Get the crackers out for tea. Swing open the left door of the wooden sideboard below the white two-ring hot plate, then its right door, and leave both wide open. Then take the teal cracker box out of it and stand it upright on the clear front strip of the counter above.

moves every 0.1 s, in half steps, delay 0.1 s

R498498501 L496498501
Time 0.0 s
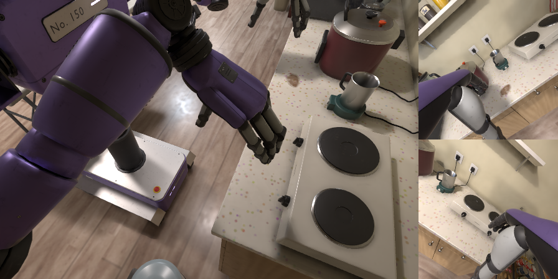C553 R515623348500600500592500461168t526482716i537682718m507683719r478684713l451681680e409583270 L568628493500600500408500539168t526518716i537318718m507317719r478316713l451319680e505634592

Li499500500m500503500
Li496500500m500534497r500518502l500504502
R496498501 Li493500499m501576474r501572489l503539511
L498498501i492500499m503591433r503601448l510593492
Li494499499m503562427r504582408l513603442
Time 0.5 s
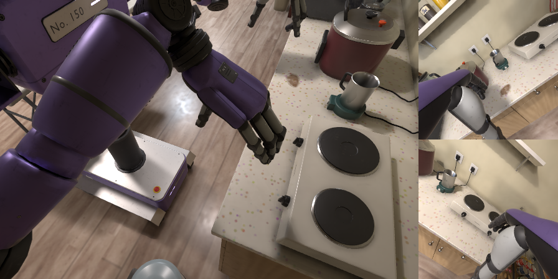C553 R515623348500600500592500461168t526482716i537682718m507683719r478684713l451681680e409583270 L568628494500600501408500539142t526519716i531318718m508382701r478373707l453350690e505634592

Lm503524452r504535428l508561421
Li499500500l502513442
Lm500501490l500498480
Lm500500492r500500496l501500496
Lr500500496l501500497
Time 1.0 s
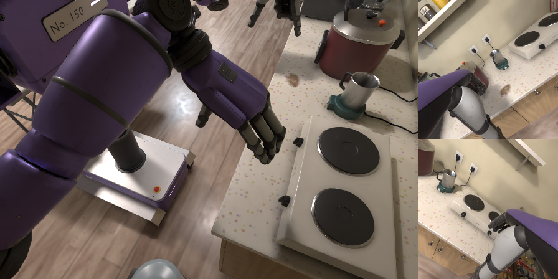C553 R515623348500600500592500461168t526482716i537682718m507683719r478684713l451681680e409583270 L568628493500600501408500539122t526519716i526317717m511424633r482431622l463433609e505634592

Lr500500496
Ri499500500m500495500 Lr500499497
Ri496500500m500466495r500478502l501494503 Lr500499498l500499498
Ri493500499m501418469r500432488l504453511 Lr500499498
Ri492500499m503408428r503396442l511404488 Ll500499499
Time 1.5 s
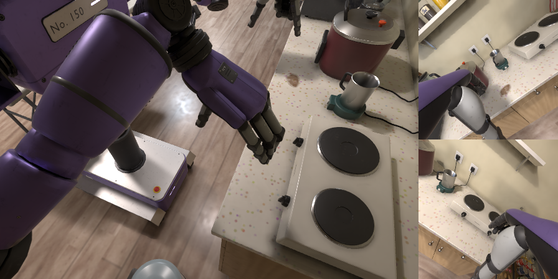C553 R515623348500600500592500461161t526482716i534682718m507656716r478667714l452674683e409583270 L568628493500600500408500539122t526519716i526317717m511424630r483430617l463432605e505634592

Ri494501499m504440424r505419414l512401437
Rm503481451r503466425l506446421
Ri499500500m501498484
Rm500500494r500501490l500503480
Rr500500497
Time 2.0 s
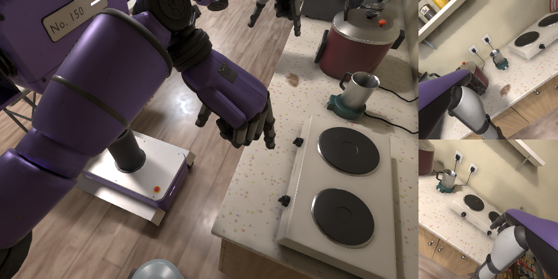C553 R515623348500600500592500461122t526481716i527683717m511577632r482570618l462567611e409582270 L568628493500600500408500539122t526519716i526317717m511424630r483430616l463432604e505634592

Rr500501498l501501495
Rt500502501i500493502 Lt500498501i500507502
R494504502502504499500t500510501i500483502 L494508500496498501500t500490501i500517502e499500498
R491512504506508500500t500513502i500483502 L489520500493494505500t500486502i500517502e491494521
R486522508513512500500t500513501i500488500 L481540501488488509500t500487501i500512500e476490545
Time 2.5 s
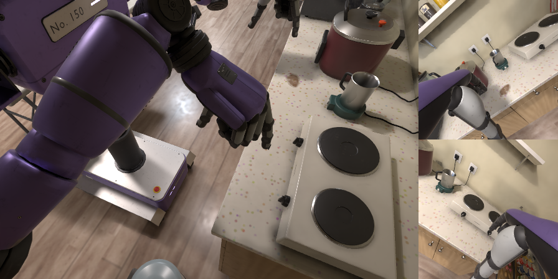C553 R515624348500600501591500459110t526487717i527668720m511577630r482570616l463568604e409583270 L567629493499600499408499538110t526513717i527332720m511424630r483430616l463432604e504634593

R483532511517518500500i500489500 L470558500483484513500i500511500e465498554
R478540510519522499500i500489500 L460570502480480514500i500511500e453510558
R477542513520524501500t500505499i500489500 L455578506480480514500t500495499i500511500e447524552
R476542515520524501500t500511500i500489500 L453578507480480516500t500489500i500511500
R474544516520524501500t500511500i500489500 L453576507479478519500t500489500i500511500
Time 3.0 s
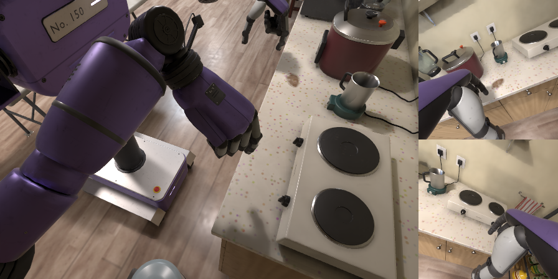C553 R510634352503598518582508443086t527501718i527650720m511577630r482570616l463568604e406592267 L558647492489598483403493523086t527499718i527350720m511424630r483430616l463432604e493633609

R472550517520526503500t500510500i500489500 L455574504482476520500t500490500i500511500
R472554517522526502500t500510500i500488500 L458568497482476520500t500490500i500512500
R470556518522526502500t500510500i500488500 L463562488482474520500t500490500i500512500
R468558518524528502500t500510500i500488500 L470560482482474522500t500490500i500512500
R470560518524528502500t500510500i500494500 L476556475484474521500t500490500i500506500
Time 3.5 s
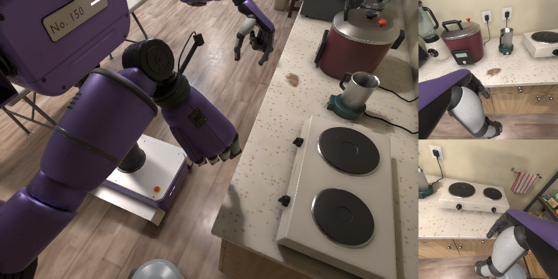C553 R503648358511592537565522427059t527518718i527631720m511576630r482570616l463568604e401604265 L546665489479589460402479503059t527482718i527369720m511424630r483430616l462432604e476643620

R472566517522528502500t500511500i500495500 L478554470484474521500t500489500i500505500
R472570517522528502500t499511500 L478554465486472520500t500489500
R475572514522528502500t499511500i499498500 L480554463485472518500t500489500
R478576508524528502500t500502499i499496499 L481554460485472516500t500498499i500504499
R481582505523528500500t501508498i501490498m500500497r500500496l501501497 L481554456485472518500t500492498i500510498m500500496r500499496l501499497
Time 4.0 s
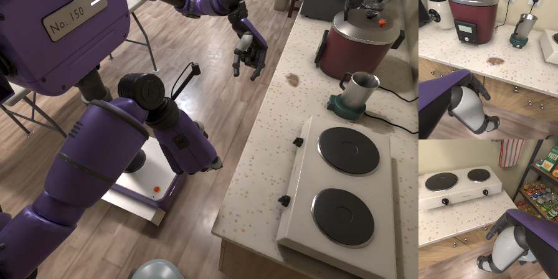C553 R498666363524582552543539418039t526535718i527625720m511576629r482570616l463568604e392620263 L541679479476577440410459483039t527465718i527376720m511424630r483430616l462432604e469657615

R484584502522528500500t500503500i500498500m500500501r501500500l501500500 L481554454486470518500t500497500i500502500m500499500r500499500l501500500
R487584499522528500500t500509499i500495499m500500498r500500498l500500498 L482554453487470516500t500491499i500504499m500500498r500499498l501500498
R490584497523530500500t500501501i499505501m500500502r500500502l500500502 L484556452487470516500t500499501i499495501m500500503r500500502l500501502
R493584494523530498500 L485556448487470516500
R495582493523530498500 L485556444489468515500
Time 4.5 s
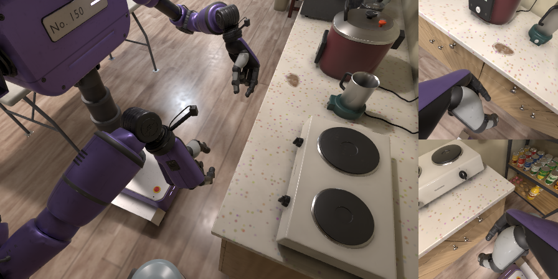C553 R496688363540569560520557421031t526541717i527621719m511576629r483570615l462569604e378637263 L538693465484563424426441467031t527459717i527379719m511424629r483430615l463432604e461675604

R495578493523530498500 L485556442489468515500t500501500
R497574493521530499500 L485556442488468513500
R502572495520532497500 L486556439487466511500
R505568496520532497500 L486558435490466512500
R506564498522530496500 L487558432489464511500
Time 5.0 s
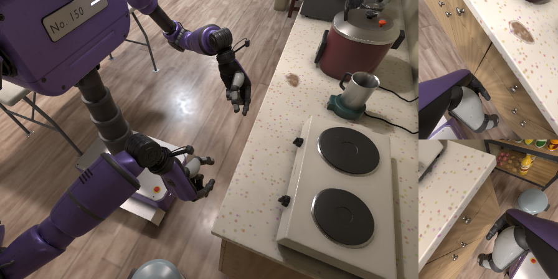C553 R498709362559555560501573432034t526540718i527624720m511576630r483570616l463569605e364652266 L535709447500552414448427456034t527460718i527376720m511424630r483430616l463432605e449692586

R506556500522530496500 L488558430489464511500e459554402
R508550504522532496500 L490558427490464508500e457548397
R511544507520532497500 L493554424489464506500e455544391
R512536508518528497500 L496550427491466505500e458536394
R512524508516524496500 L499544434493470505500e465526402
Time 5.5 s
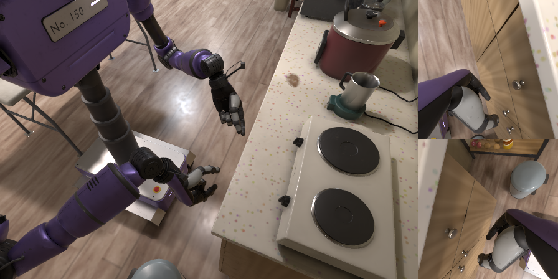C553 R502723362576541551486586452034t526540718i527624720m511576630r483570616l463569605e355665274 L535724427524543413470418451034t527460718i527376720m511424630r483430616l463432605e435706562

R511512507511518496500 L502530448494478502500e482514423
R507506508507512497500 L501518463496484501500e507506455
L501508485e520500480
R501498502
R498496501500500500500
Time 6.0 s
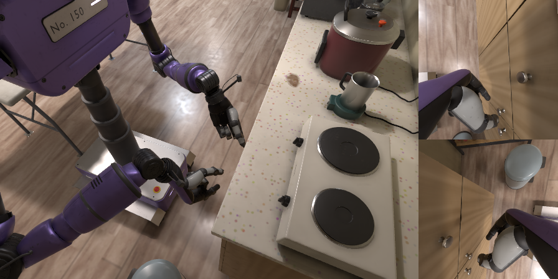C553 R504725363583535544483590461034t526540718i527624720m511576630r483570616l463569605e352672279 L536730417537540416479416450034t527460718i527376720m511424630r483430616l463432605e429710548

R498498501
hold
hold
hold
R499498503 L499496503
hold
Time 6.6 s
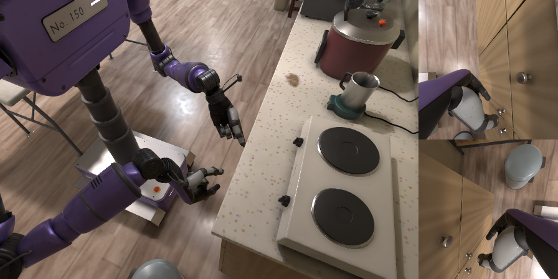C553 R504725363583535545483591461034t526540718i527624720m511576630r483570616l463569605e352672279 L537730417536540416479416450034t527460718i527376720m511424630r483430616l463432605e429710548

hold
hold
L503504490
L509510478
R498498501 L516518462
L521522454
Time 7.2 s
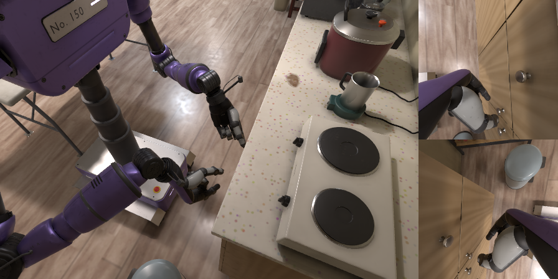C553 R504725363583535544483590461034t526540718i527624720m511576630r483570616l463569605e353672279 L538731415536540416479416451034t527460718i527376720m511424630r483430616l463432605e430710546

L520522452500498500500e530496448
L515518456e529494453
L513512465
L508510476
L504504488
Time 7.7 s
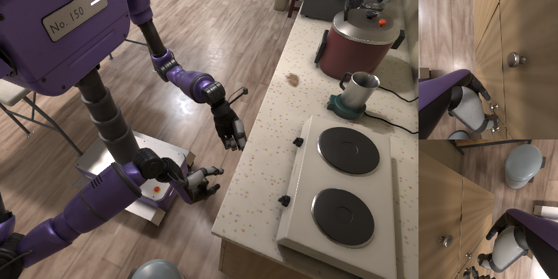C553 R504725363583535544483590461034t526540718i527624720m511576630r483570616l463569605e353672279 L543737403537540416479416451034t527460718i527376720m511424630r483430616l463432605e434710536

hold
hold
hold
Lt500495500i500505500
Li500506500
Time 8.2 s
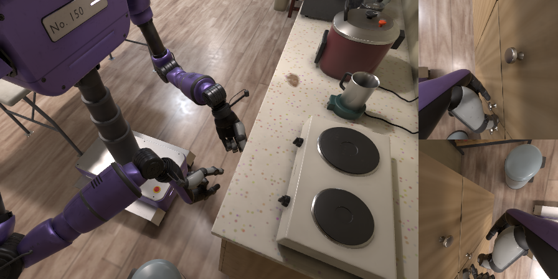C553 R504725363583535545483591461034t526540718i527624720m511576630r483570616l463569605e353672279 L544738401537540416479416450034t527460718i527376720m511424630r483430616l463432605e434710534

Lt500495500i500506500
Lt500496500i500506500
Lt499496500i499506499
Lt500496500i500506499
Lt500496500i500505500
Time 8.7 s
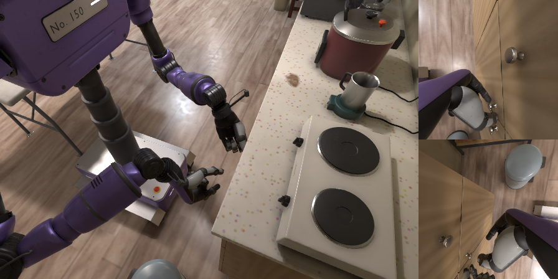C553 R504725363583535545483591461034t526540718i527624720m511576630r483570616l463569605e353672279 L544738401537540416479416450021t526452718i527386719m511424630r483430616l463432605e434710534

Lt500496500
Lt500496500i501504500m499500500
Lt500496500i501506500
Lt500496500
Lt499501500i500505500
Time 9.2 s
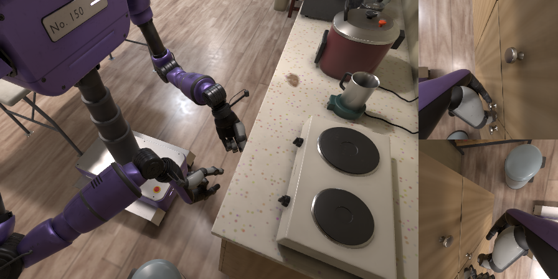C553 R504725363583535545483591461034t526540718i527624720m511576630r483570616l463569605e353672279 L544738401537540416479416450012t527446718i528393720m510424630r483430616l463432605e434710534

Lt500492498i501508497m500500498r500500498l501499498
Lt501483495i502516494m500501494r500500495l501499495
L496498501t503475493i503522492m501501494r500500495
L486496509500504500500m501500494r500500495l501499496
L473496519499510498500m500500494r500500495l501499496
L456498531499518498500i503521493m500500494r500499495l501499496e501498555
